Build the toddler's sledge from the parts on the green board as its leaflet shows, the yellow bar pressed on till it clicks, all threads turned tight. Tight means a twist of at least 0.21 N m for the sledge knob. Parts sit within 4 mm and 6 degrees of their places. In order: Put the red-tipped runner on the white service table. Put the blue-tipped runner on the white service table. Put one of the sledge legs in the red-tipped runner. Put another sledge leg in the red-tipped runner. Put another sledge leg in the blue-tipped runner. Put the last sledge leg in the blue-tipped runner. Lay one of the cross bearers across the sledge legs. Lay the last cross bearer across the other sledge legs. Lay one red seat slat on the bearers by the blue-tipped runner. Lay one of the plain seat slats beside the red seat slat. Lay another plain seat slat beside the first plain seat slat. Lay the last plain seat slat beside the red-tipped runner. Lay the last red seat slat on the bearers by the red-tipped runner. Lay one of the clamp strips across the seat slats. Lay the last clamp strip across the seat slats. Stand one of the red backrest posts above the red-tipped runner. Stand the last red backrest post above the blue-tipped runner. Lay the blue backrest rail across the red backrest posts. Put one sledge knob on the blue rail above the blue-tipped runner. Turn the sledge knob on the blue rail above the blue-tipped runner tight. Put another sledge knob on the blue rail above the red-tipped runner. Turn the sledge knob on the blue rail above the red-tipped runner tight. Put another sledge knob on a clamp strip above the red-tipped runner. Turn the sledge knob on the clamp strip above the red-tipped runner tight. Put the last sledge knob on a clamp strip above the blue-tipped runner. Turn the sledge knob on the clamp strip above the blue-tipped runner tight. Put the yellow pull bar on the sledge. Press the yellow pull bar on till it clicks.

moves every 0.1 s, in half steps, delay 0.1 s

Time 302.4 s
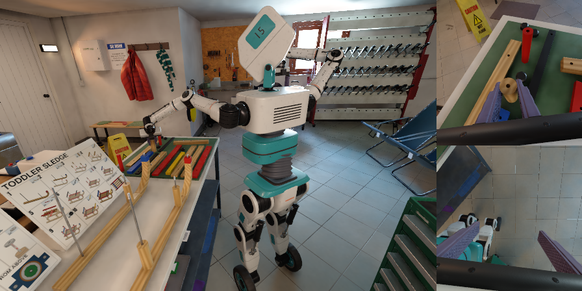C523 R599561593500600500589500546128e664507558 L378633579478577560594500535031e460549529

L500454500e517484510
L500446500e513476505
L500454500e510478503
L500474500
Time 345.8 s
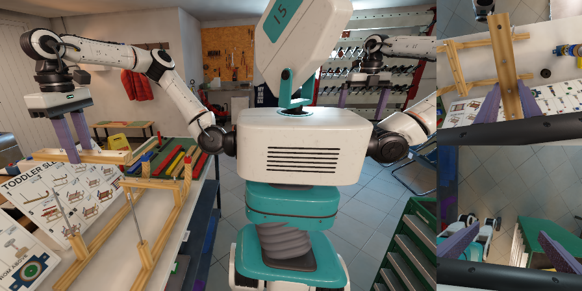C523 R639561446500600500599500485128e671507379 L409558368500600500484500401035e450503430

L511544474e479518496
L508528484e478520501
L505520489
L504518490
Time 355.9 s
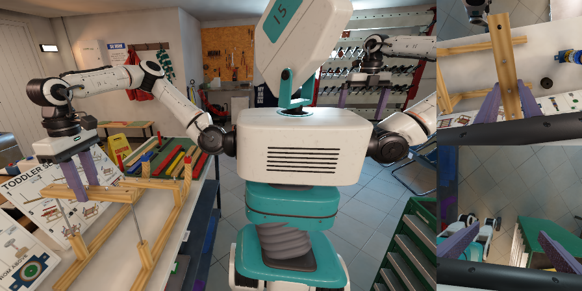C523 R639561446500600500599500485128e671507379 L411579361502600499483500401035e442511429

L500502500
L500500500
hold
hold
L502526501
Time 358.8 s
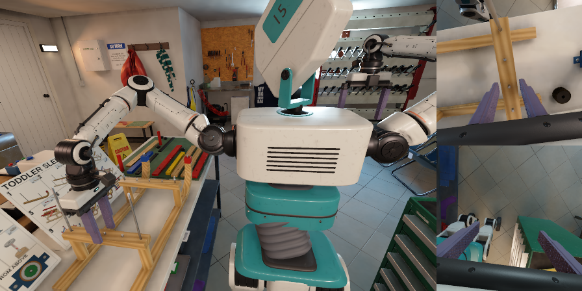C523 R639561446500600500599500485128e671506379 L412613361500600500483500401044e433522428

L500452500
L500480500
hold
L500500500
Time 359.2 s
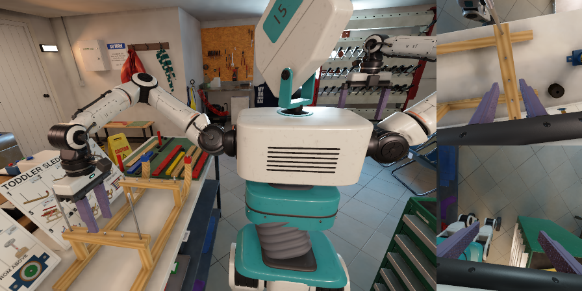C523 R639561446500600500599500485128e671506379 L412605361500600500483500401044e435520430

hold
L504498517501504498500e513488510
L513496543501510498500
L523492573500518500500
L532490597500524500500
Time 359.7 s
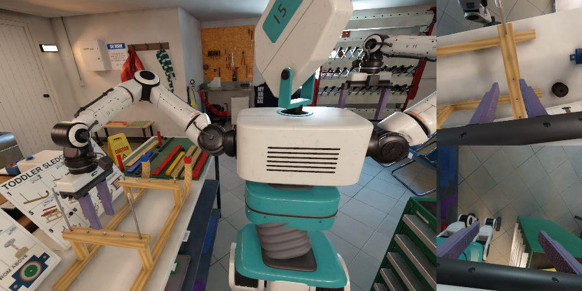C523 R639561446500600500599500485128e671506379 L413605365501600500480500402044e438518433

L535490611500526500500e593476578
L538488615500528500500e604482576
L538488615501528498500e607492570
L537490616503528499500e608502561
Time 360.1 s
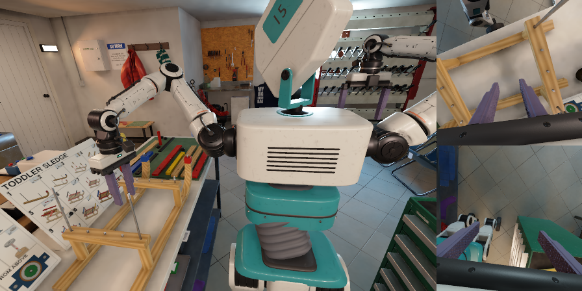C523 R639561446500600500599500485128e671506379 L421602389500600499461499408044e458513451

L537490616503528499500e611508552
L537490616503528499500e613514541
L537492616503528499500e610518530
L537492616503528499500e605520520
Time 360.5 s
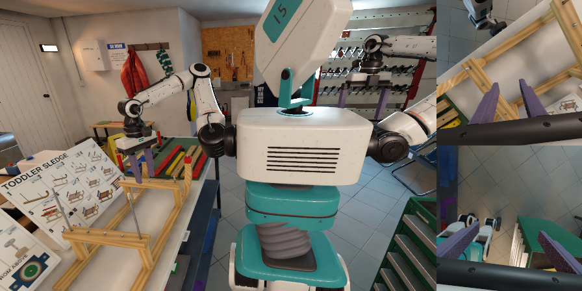C523 R639561446500600500599500485128e671506379 L429600414500600499442499419044e484516463

L537492616504528498500e597520510
L535494618504528498500e588522502
L535496618503526499500e578524499
L535496618503526499500e568522497
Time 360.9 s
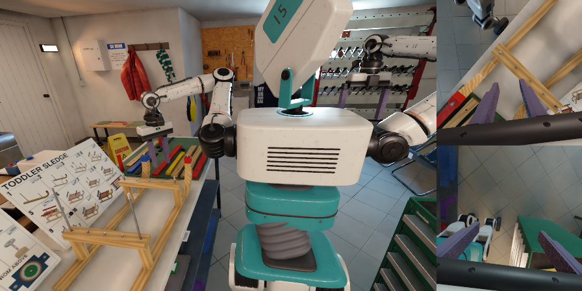C523 R639561446500600500599500485128e671507379 L437599439500600499425500434044e507521466

L535498618503528499500e555520494
L535500618503528499500e545522495
L536504621504528498500e533520497
L535510618504528498500e523520500
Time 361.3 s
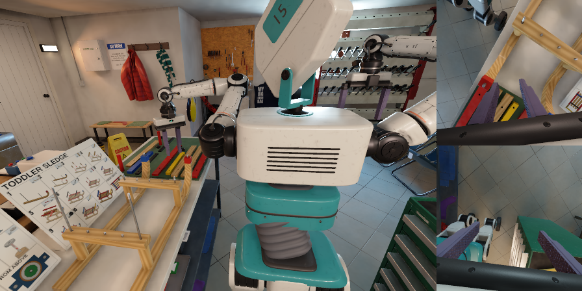C523 R639561446500600500599500485128e671506379 L446599465500600498413499451044e521527465

L535516618503528499500e517520503
L534524617504528500500e507522507
L535532615504526500500e498526511
L534538613503526499500e492530514
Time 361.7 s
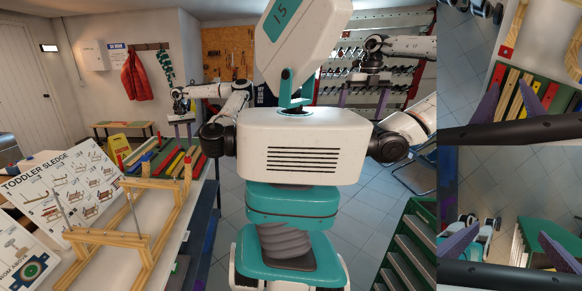C523 R639561446500600500599500485128e671506379 L454603490500600499404500471044e525532466

L532544609503526499500e485532517
L531550606506524499500e479536520
L529556605506524499500e470538522
L529558605503524499500e463544522
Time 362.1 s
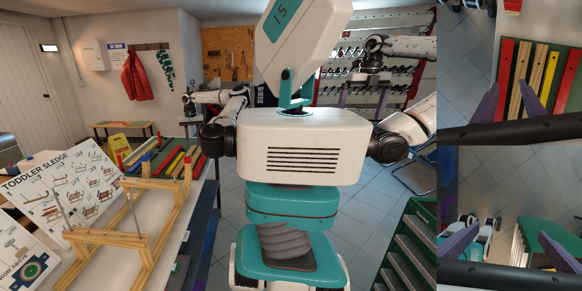C523 R639561446500600500599500485128e671507379 L462613514500600499401500490044e522540470

L529558605504524500500e456546522
L529558602504524500500e441548523
L524550590503520499500
L518538570504516498500
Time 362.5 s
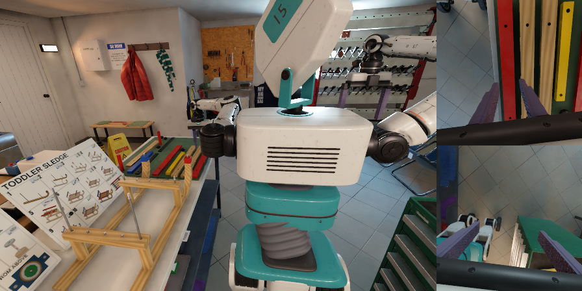C523 R639561446500600500599500485128e671507379 L469627536500600498400500509044e511551475

L511522547506510499500
L503506523
hold
hold
